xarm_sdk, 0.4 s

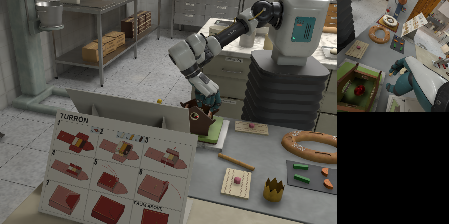R 424 -431 180, -17 3 -98, 40 92 -4, 32, tips 15 23 124, 24 70 125, 6 71 126, -10 40 66, -21 39 60. Base. Camera 1551 -581 730, -89 1 -46, -2 100 5
arm.set_servo_cartesian([424.2, -430.9, 180.2, -177.8, -9.8, 156.3])
arm.set_gripper_position(287)
arm.move_thumb(14.8, 23.2, 124.3)
arm.move_index(23.8, 70.2, 125.4)
arm.move_middle(6.3, 71.0, 125.7)
arm.move_ring(-10.0, 40.0, 65.9)
arm.move_little(-21.2, 39.1, 59.9)
base.move(0.0, 0.0, 0.0)

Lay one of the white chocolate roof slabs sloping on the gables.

arm.set_servo_cartesian([423.8, -430.7, 180.1, -177.9, -9.9, 156.3])
arm.set_gripper_position(374)
arm.move_thumb(14.8, 8.7, 126.3)
arm.move_index(21.8, 86.4, 127.4)
arm.move_middle(5.3, 56.4, 112.1)
arm.move_ring(-10.1, 40.0, 65.9)
arm.move_little(-20.9, 39.1, 59.7)
